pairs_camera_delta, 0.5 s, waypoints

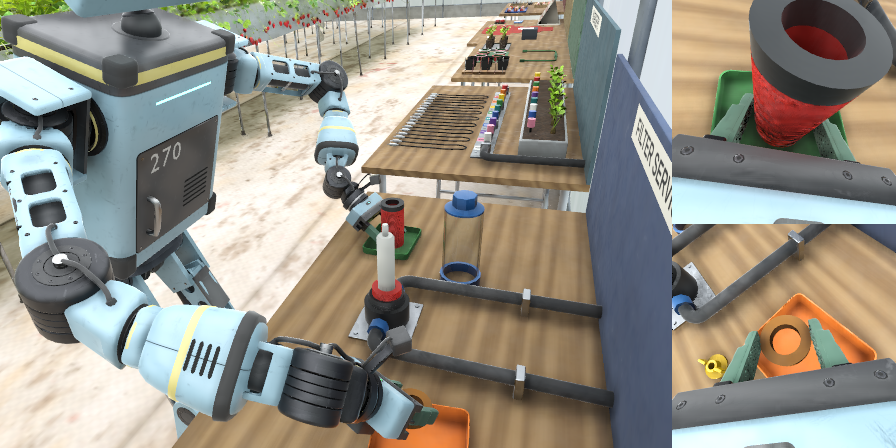R 105 248 672, 61 35 71, 64 32 -70, 56. L 149 34 1237, 71 69 -16, -58 43 -69, 68. Base. Camera 648, -7 -88 -47

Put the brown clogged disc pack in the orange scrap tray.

R: position x=+1 y=+30 z=-4 rotation rx=+0.0 ry=+0.5 rz=+0.4 grip=-10 | L: position x=+0 y=+0 z=+0 rotation rx=+0.0 ry=-0.1 rz=+0.1 | base forward=+0 left=+0 turn_left=+0.0
